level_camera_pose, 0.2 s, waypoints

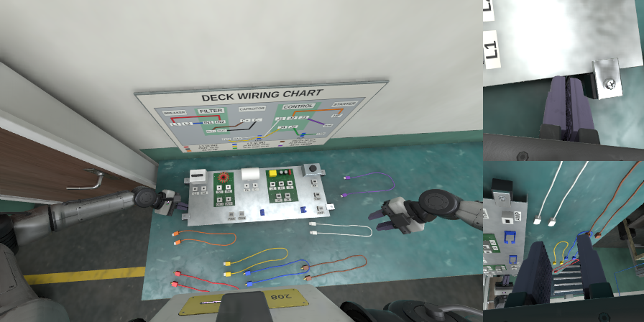R 481 610 8, -44 87 -24, 48 0 -88, 28. L -259 740 71, 61 78 -13, -22 0 -98, 3. Base. Head -4 69. Camera 767, 0 93 36, 100 0 0
R620653252456587476548500412028 L435685268561578487478500402003 B500500500 E500500

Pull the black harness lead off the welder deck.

R620653252457587475549500413028 L435686269563577493488500401000
